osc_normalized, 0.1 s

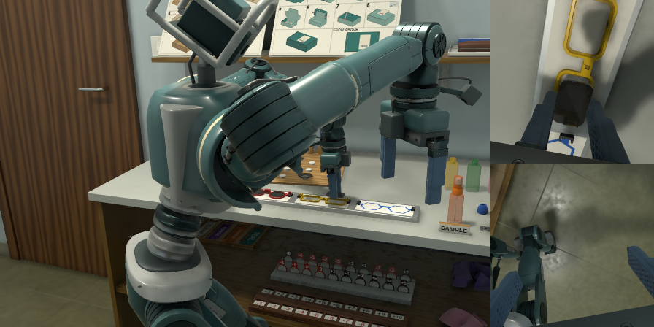R 252 -387 1087, 0 0 -100, -2 -100 0, 110. L 412 169 848, 5 -4 -100, 65 76 0, 32. Base. Camera -191 -1003 1365, 27 91 -31, 95 -30 -5

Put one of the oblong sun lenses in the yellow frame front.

[0.000, 0.000, 0.000, 0.000, 0.000, 0.000, -1.00, 0.003, -0.003, -0.020, 0.000, 0.000, 0.000, 0.48, 0.000, 0.000, 0.000]
